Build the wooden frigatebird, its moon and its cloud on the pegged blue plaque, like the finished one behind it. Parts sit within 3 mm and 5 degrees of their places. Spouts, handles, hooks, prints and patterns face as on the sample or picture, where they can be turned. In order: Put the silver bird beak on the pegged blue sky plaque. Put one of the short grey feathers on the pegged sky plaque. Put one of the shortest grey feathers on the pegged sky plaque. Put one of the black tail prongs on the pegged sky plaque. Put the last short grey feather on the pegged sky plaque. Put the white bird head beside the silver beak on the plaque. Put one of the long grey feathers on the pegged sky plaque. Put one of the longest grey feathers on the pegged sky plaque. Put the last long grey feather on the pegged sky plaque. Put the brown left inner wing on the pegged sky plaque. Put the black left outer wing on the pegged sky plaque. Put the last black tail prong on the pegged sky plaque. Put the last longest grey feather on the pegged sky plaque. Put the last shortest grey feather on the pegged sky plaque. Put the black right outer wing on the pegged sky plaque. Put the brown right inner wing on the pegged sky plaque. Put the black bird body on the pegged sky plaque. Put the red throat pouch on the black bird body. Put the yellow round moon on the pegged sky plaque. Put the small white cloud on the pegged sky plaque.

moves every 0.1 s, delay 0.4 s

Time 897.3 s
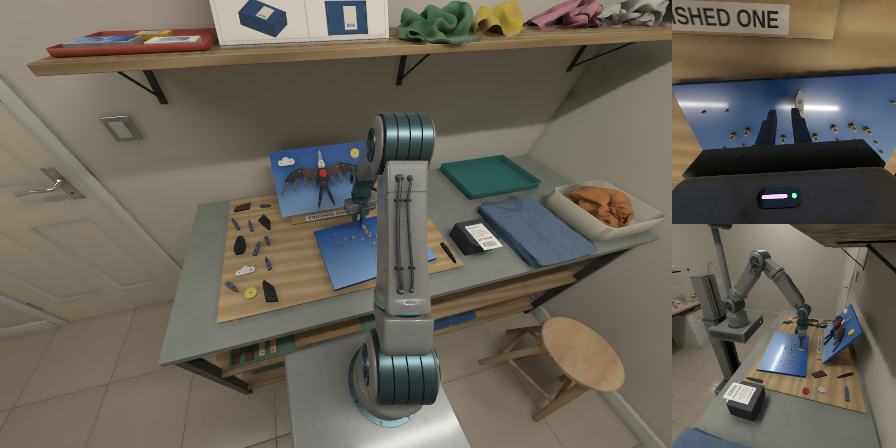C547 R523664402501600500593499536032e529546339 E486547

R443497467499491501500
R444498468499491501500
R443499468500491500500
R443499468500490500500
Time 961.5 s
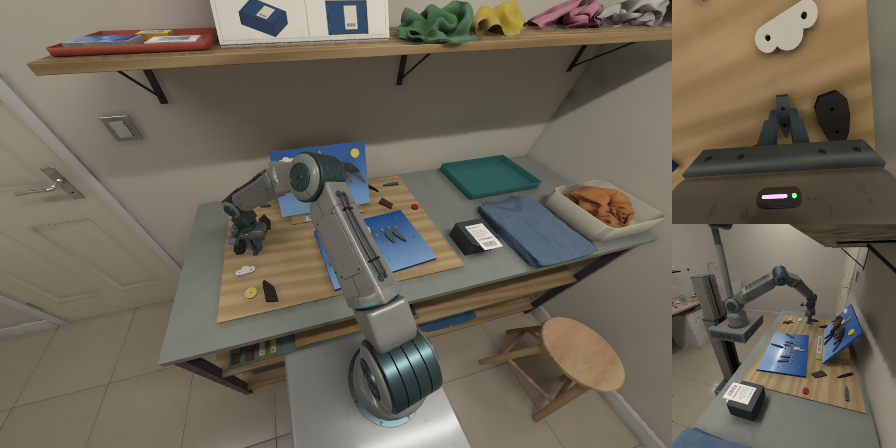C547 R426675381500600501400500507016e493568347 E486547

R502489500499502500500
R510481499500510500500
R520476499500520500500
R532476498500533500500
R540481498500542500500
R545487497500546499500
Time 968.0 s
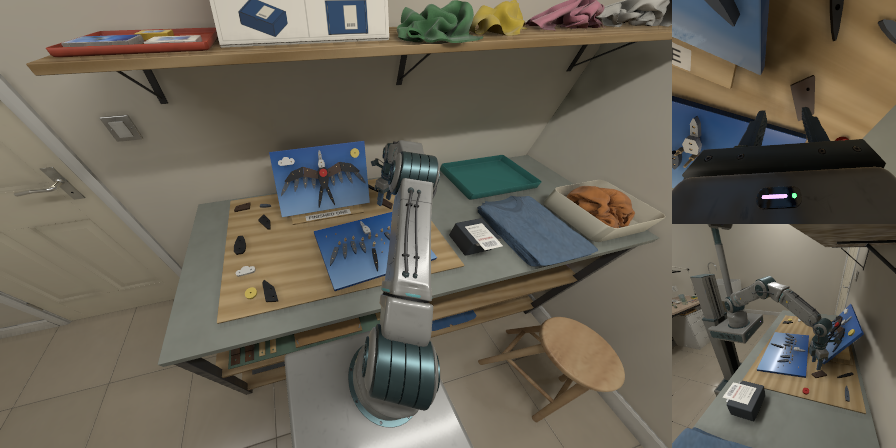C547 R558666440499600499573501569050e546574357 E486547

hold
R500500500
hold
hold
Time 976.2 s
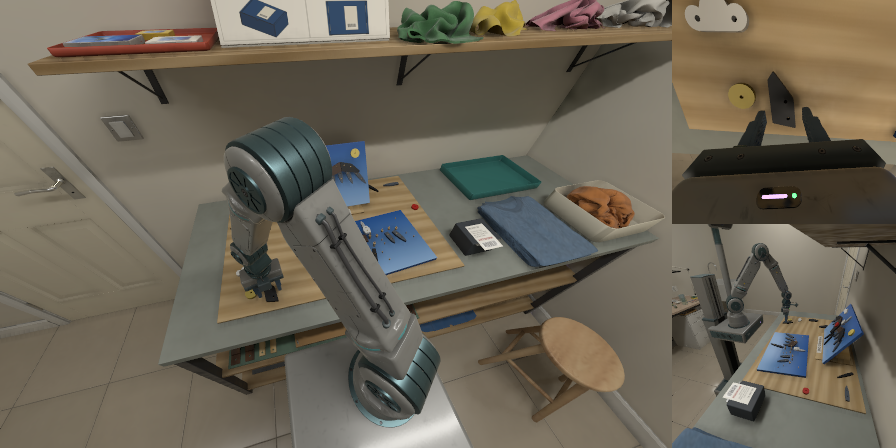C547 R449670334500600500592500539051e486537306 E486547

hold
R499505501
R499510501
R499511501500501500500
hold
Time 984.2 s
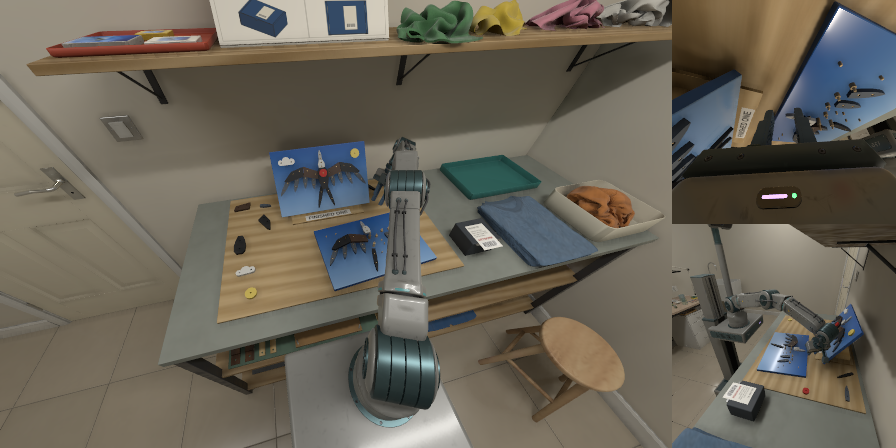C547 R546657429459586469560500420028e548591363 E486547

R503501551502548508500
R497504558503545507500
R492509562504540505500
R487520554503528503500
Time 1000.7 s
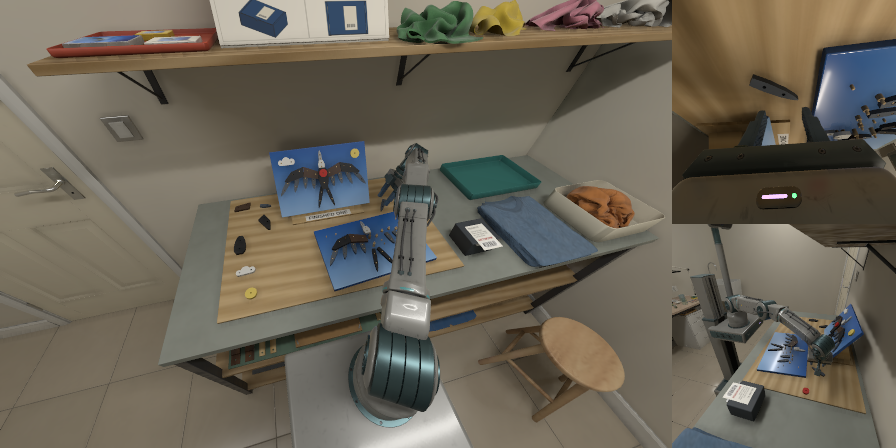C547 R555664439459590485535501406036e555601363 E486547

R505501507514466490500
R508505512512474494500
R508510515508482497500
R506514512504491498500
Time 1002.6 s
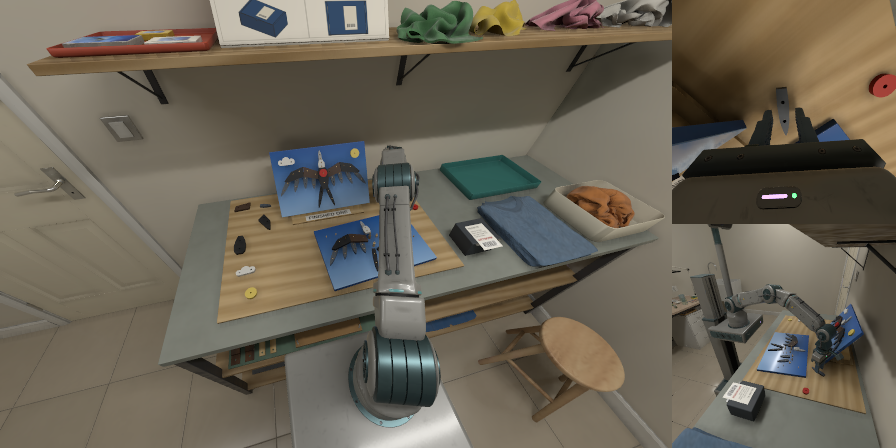C547 R558671444500600500595500470032e538584363 E486547

R500501500500500500468
hold
hold
hold
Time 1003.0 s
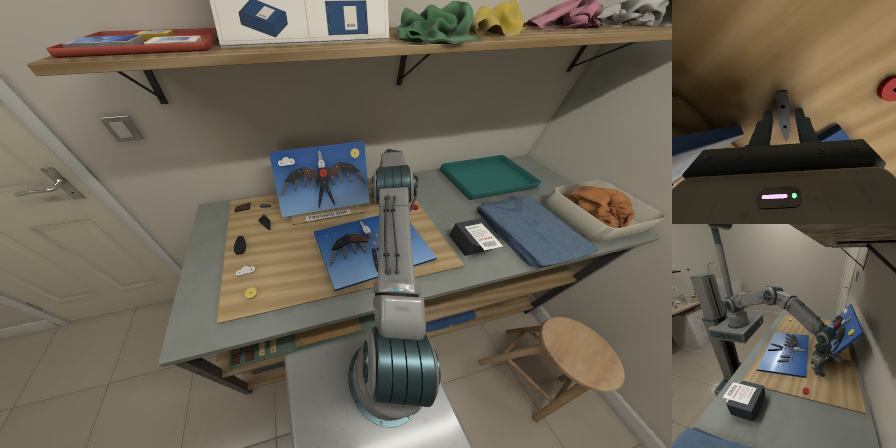C547 R557675444500600500595500470032e538586363 E486547

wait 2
R500495500
R500489498500499500500
R503479491501494500500
R507473481501486501500
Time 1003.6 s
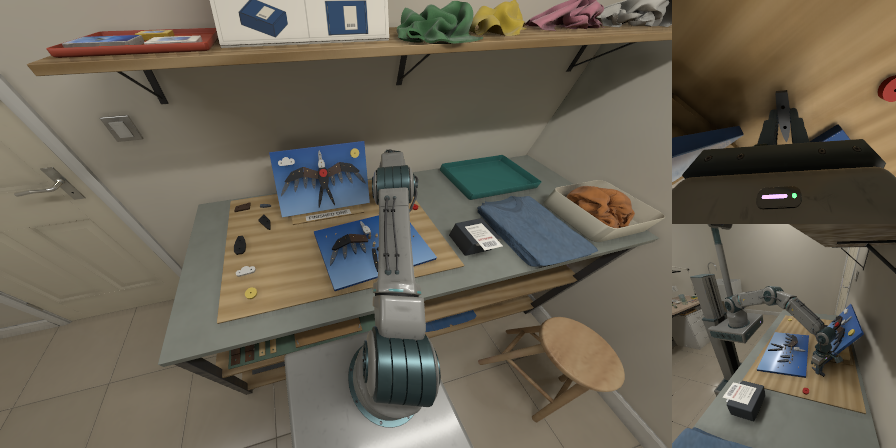C547 R557675444500600500595500470016e538586363 E486547

R515473464500474501500
R521479451499464500500
R524486442500458500500
R523492440500456500500
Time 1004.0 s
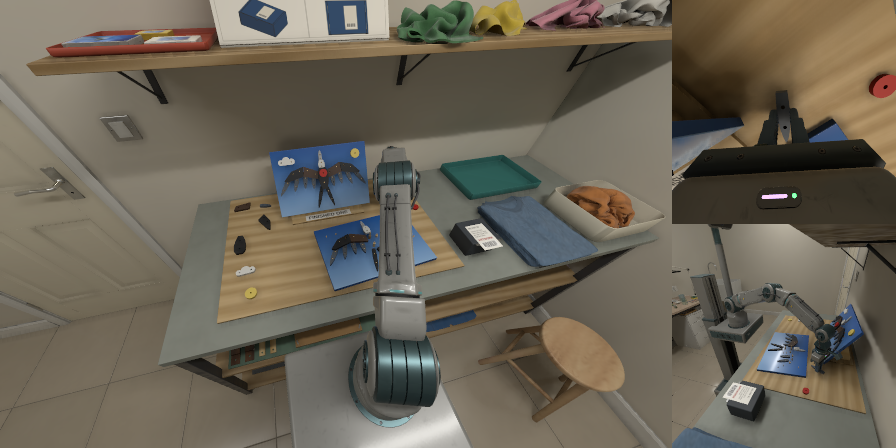C547 R558669441500600500597500475016e538582362 E486547

R523498439500455500500
R523503441499456500500
R521508448499461500500
R517511458499468500500
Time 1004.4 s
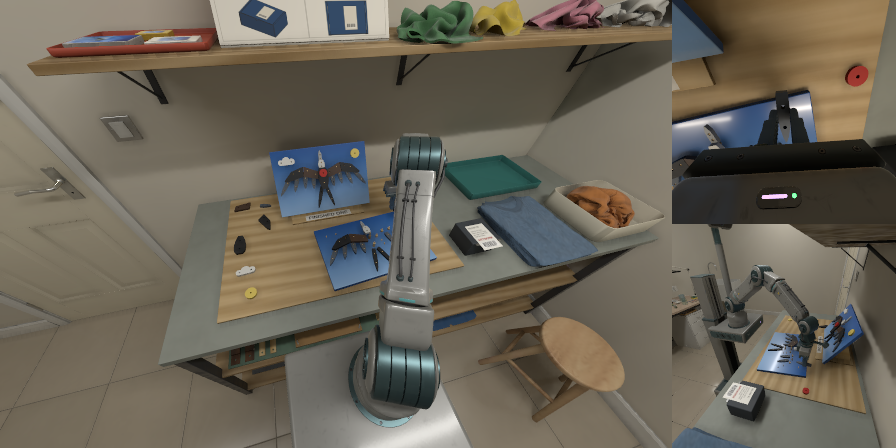C547 R566662422500600501597500524016e543561351 E486547

R510512474500480500500
R505510487500490500500
R502507496
R500503499
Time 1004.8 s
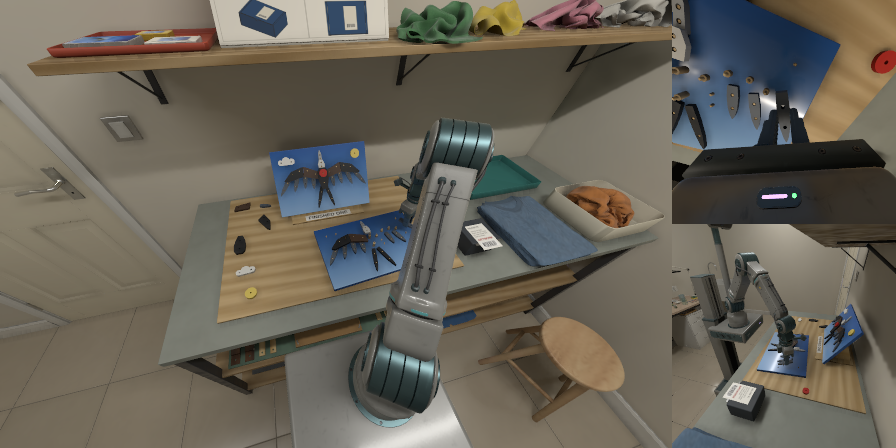C547 R575663400500600500569500573016e553548337 E486547

hold
R500499500500500500500
R500500500
hold
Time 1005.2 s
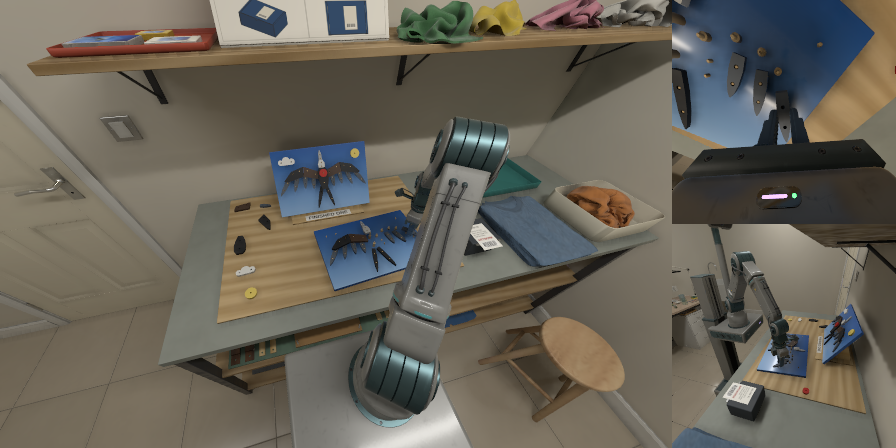C547 R577667395500600500558500581016e556547335 E486547

hold
hold
R500502501
R500505501
R500507501
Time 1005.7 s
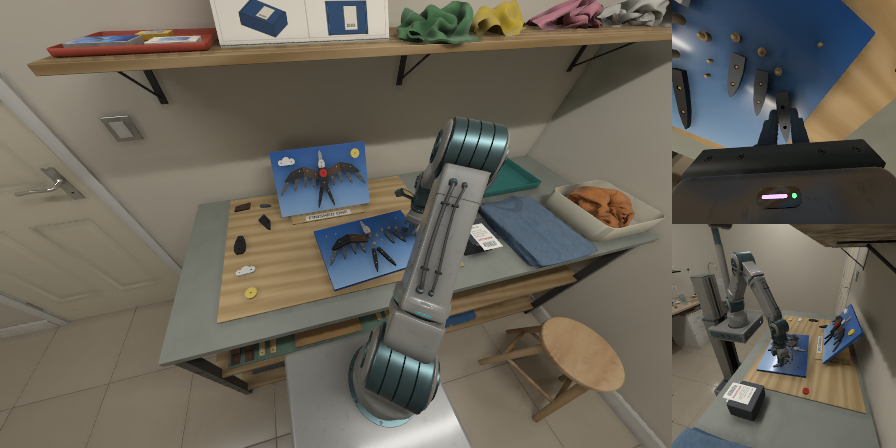C547 R577667395500600500558500581016e556547335 E486547

R500507500
R500508500
R500509500
R500508500
R500505500
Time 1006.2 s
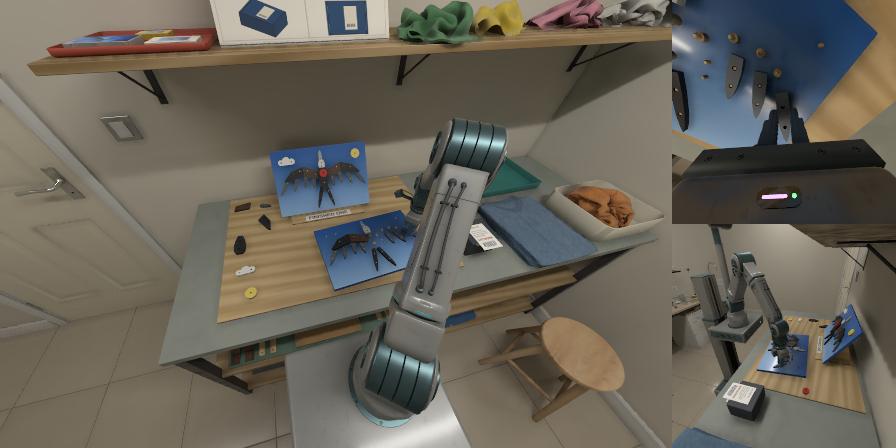C547 R577669395500600500558500581016e557548336 E486547

R500503500
R500502500
hold
hold
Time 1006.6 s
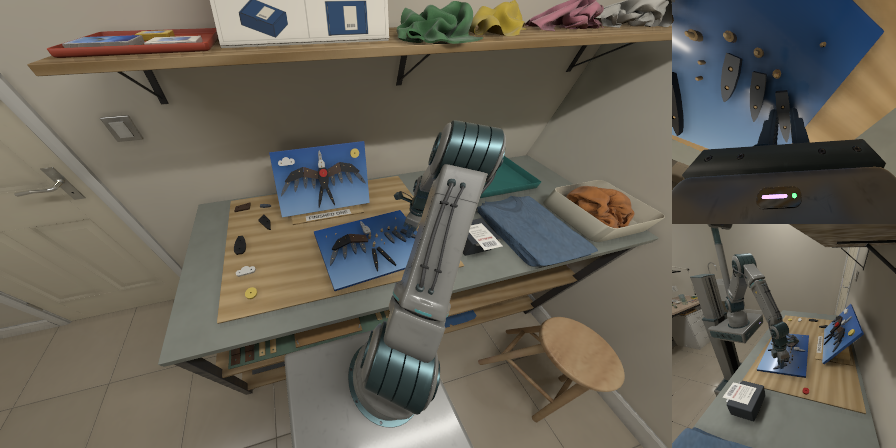C547 R577671395500600500558500581016e557549337 E486547

R500501500500500500510
R500501500500500500506
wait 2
R500498500
R500492500
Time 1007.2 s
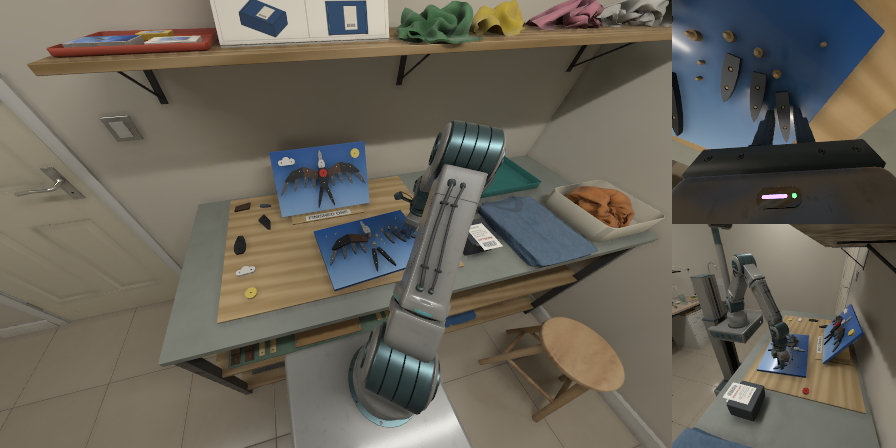C547 R577671395500600500558500581026e557549337 E486547

R499482498500498499500
R496471494500495498500
R484468488499487497540
R469473481498476495540
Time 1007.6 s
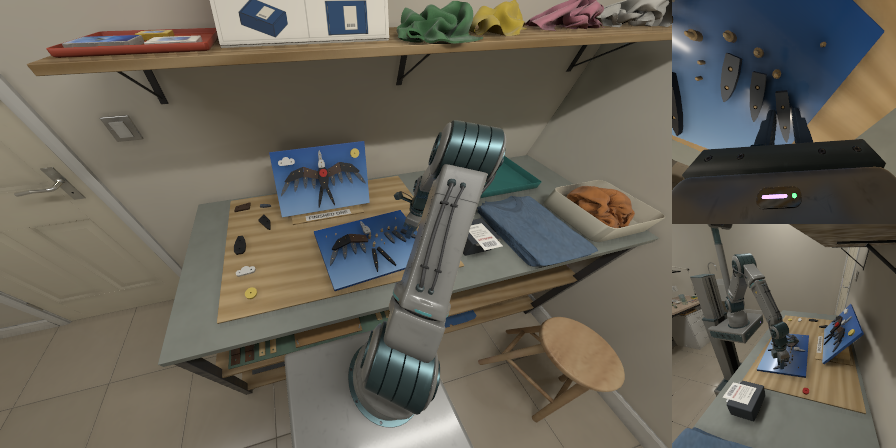C547 R577671395500600500558500581022e557549336 E486547

R453484479497469493533
R442493483497468493500
R436499491498471493500
R435501498498475494500
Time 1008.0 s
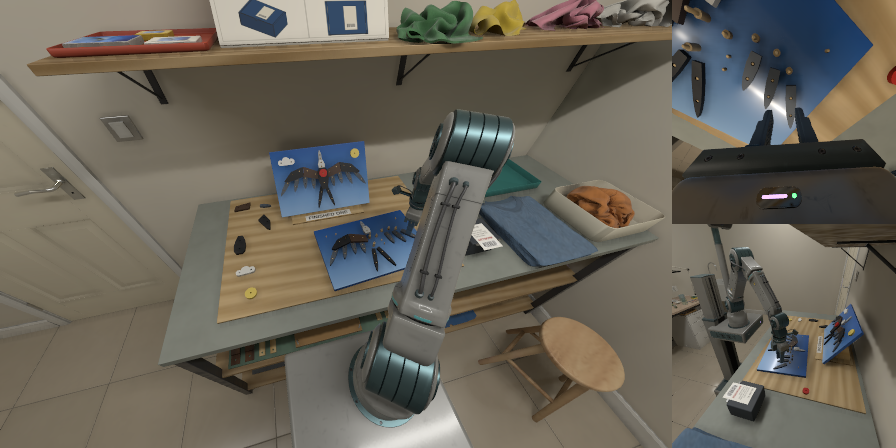C547 R573660392503600500548498588046e554543331 E486547

R434502503499478495500
R435502507500480495500
R435502510501482496500
R434501513501484496500
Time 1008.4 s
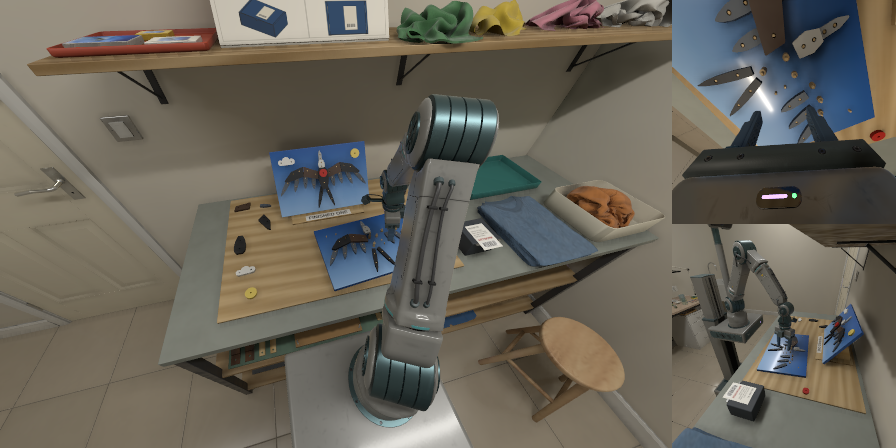C547 R550657386513599500508499600064e541536325 E486547

R434501514500485497500
R435500516501485497500
R436500517501485497500
R435500518502485497500
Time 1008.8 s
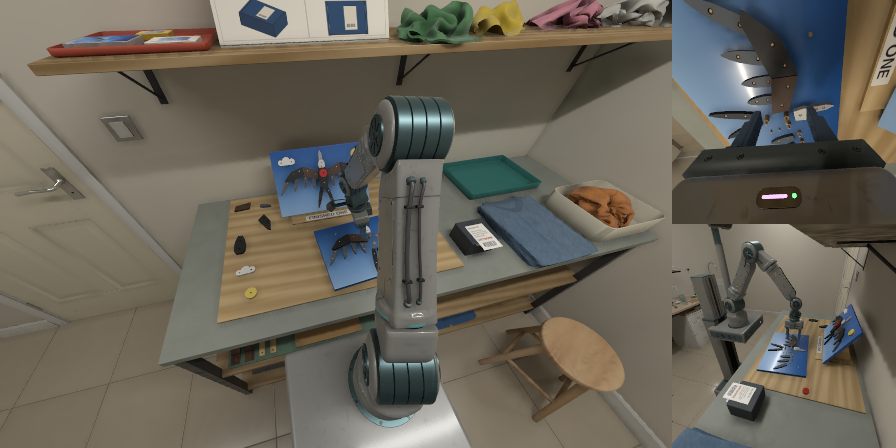C547 R527658389519598504483499599064e528536327 E486547

R435501519502486497500
R436500521502486497500
R436500522502485497500
R437500523502485497500
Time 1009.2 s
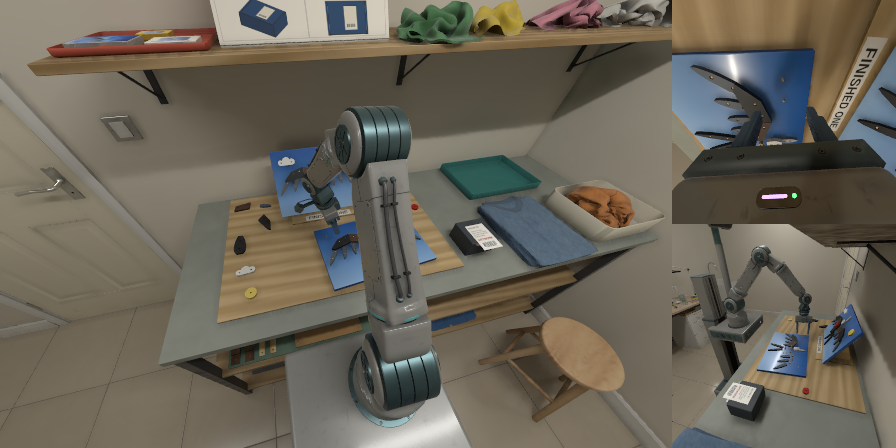C547 R497658396522597510461500592064e516541332 E486547

R437500524502484498500
R438499525503484498500
R439499528503482497500
R439499530504481497500
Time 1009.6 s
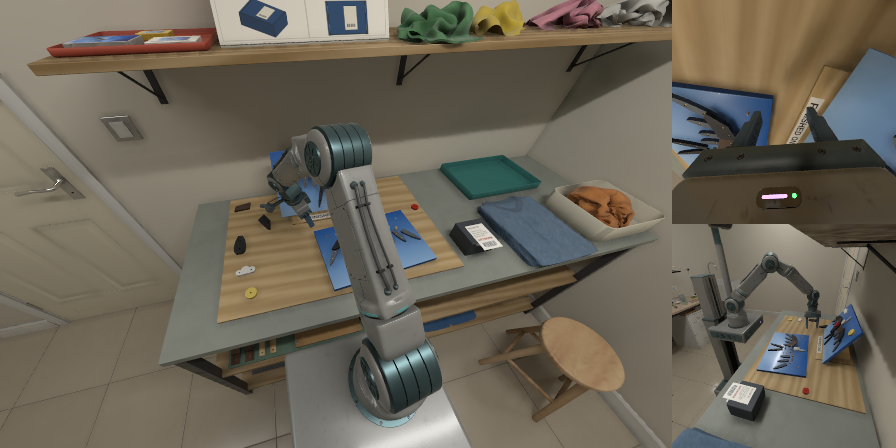C547 R472658404524596517443500582064e503549337 E486547

R441499534505478497500
R445498539506474497500
R453500544507469497500
R463505549508464498500
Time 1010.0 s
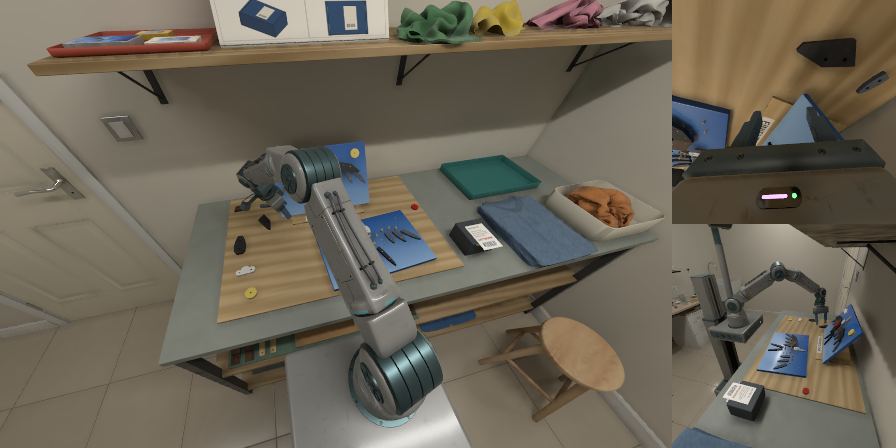C547 R450658413523594524428500569064e490563342 E486547

R477514547508465499500
R491524537507472500500
R499528523505482500500
R502522511
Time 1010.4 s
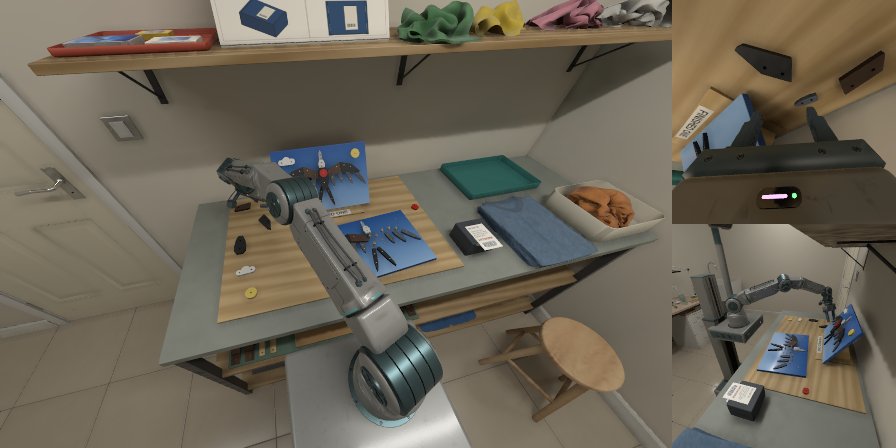C547 R426657430515591540406500535064e478582346 E486547

R501513504
R501506501
hold
hold
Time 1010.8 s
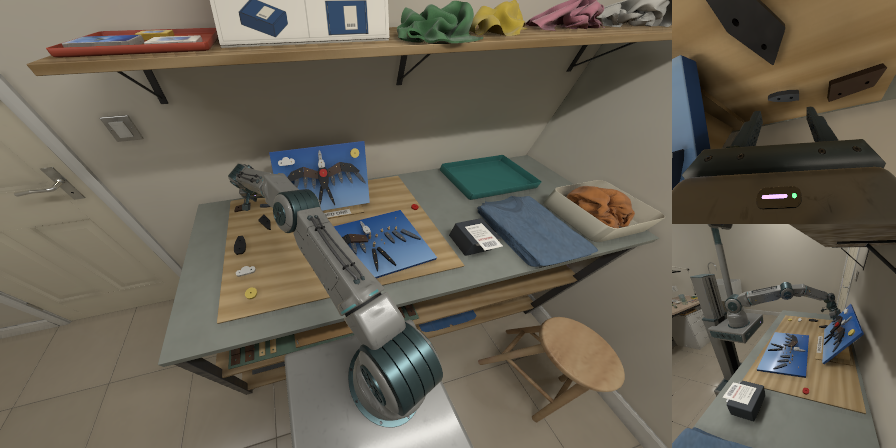C547 R422666443501587549400500502064e478595350 E486547

hold
hold
R500503501501499500500
R500507501
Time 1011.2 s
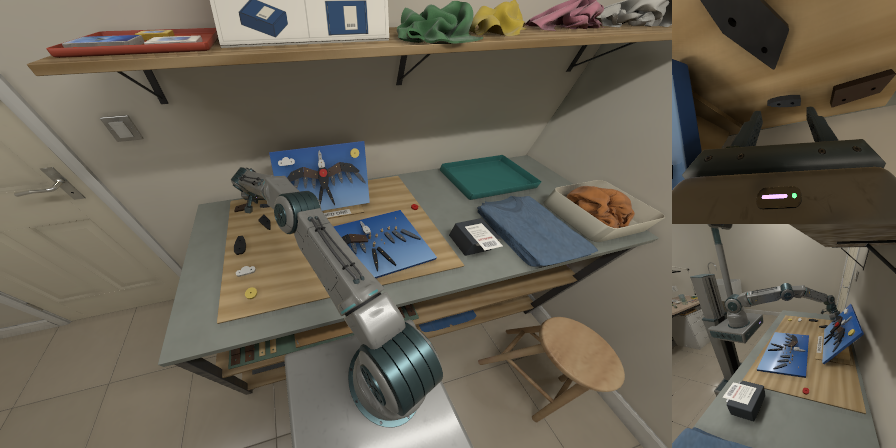C547 R422669443501587550400500501064e479596351 E486547

R500510501
R500510501
R500508500
R500505500
hold
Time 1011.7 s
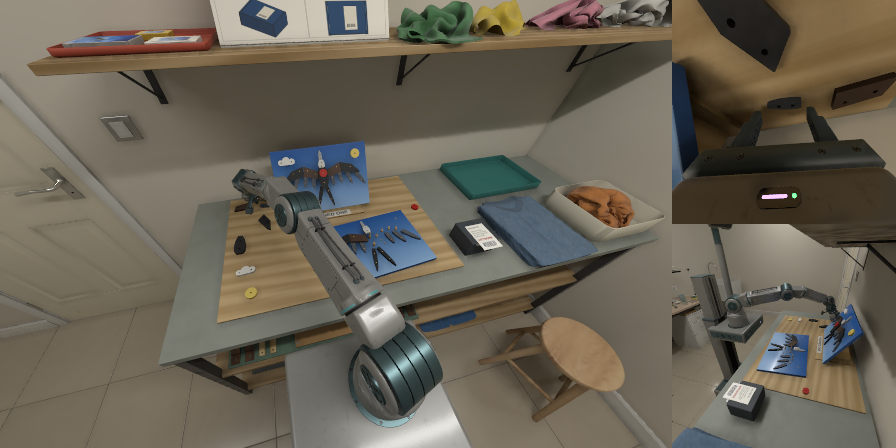C547 R422671444500586550400500500064e479597351 E486547

R500500500
hold
R500500500500500500487
hold
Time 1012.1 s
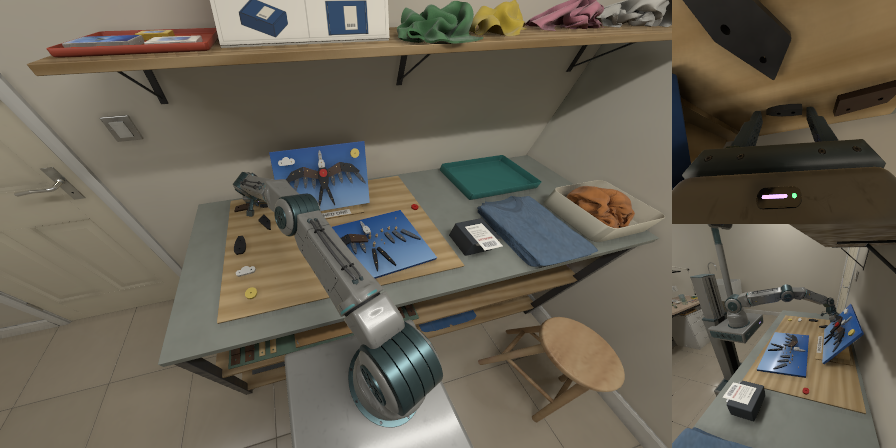C547 R422673444500586550400500500064e478599351 E486547

hold
hold
R500500500500500500484
hold
hold
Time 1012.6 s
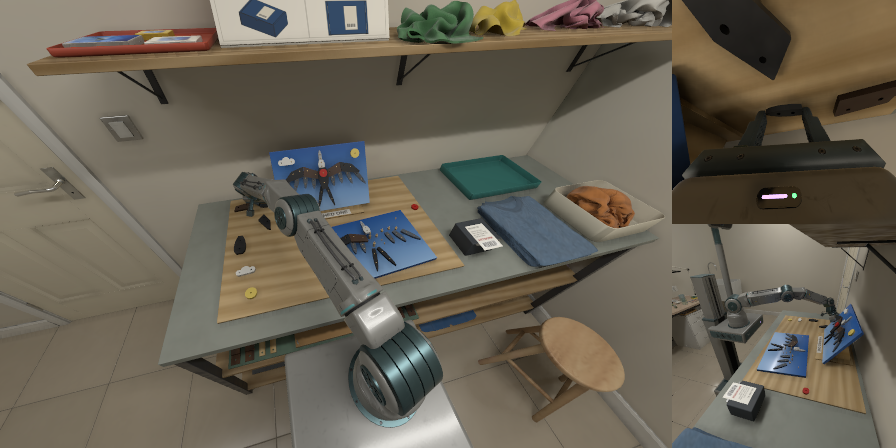C547 R422673444500586550400500500051e478599351 E486547

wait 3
R501495500
R501489498
R502479490500502500500
R504475479500505500500
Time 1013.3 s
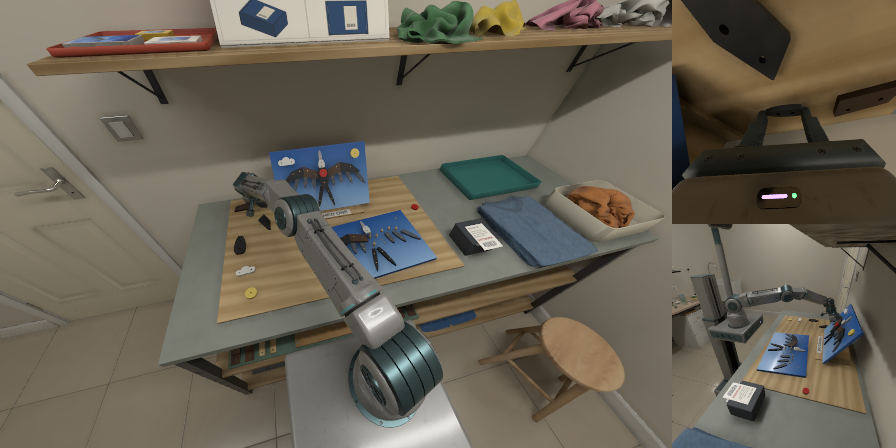C547 R422673444500586550400500500049e478599351 E486547

R510477462500510500500
R519486447499514500500
R530494441499516500500
R539498443500517499500
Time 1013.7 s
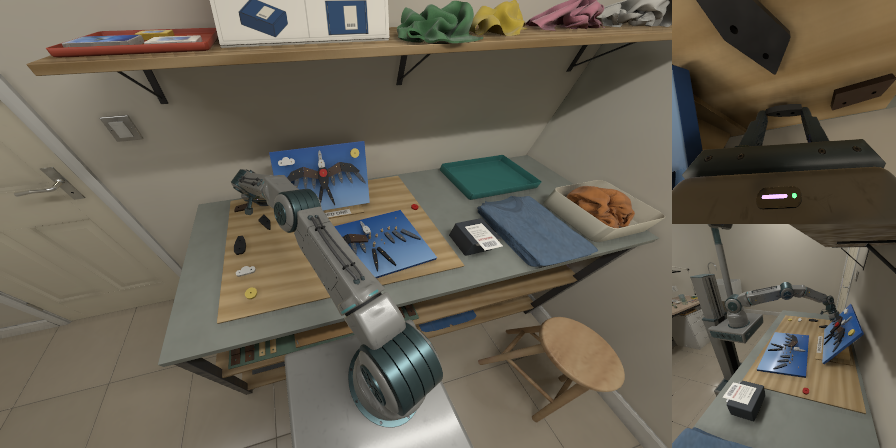C547 R422668441501586551400500502049e479595350 E486547

R549500451500516499500
R555501459499516499500
R562502468499515500500
R563504474499514500500
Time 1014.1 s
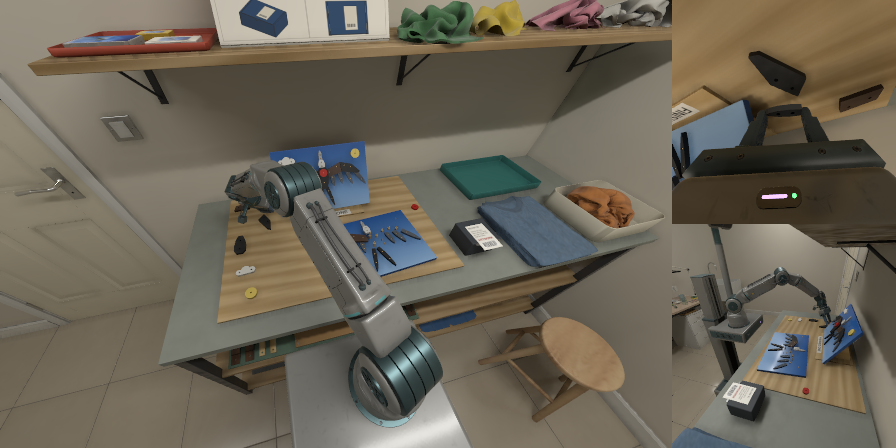C547 R431663422509586549402499520049e481571342 E486547

R557509481500512500500
R547514487500510499500
R529516493500506499500
R514514496
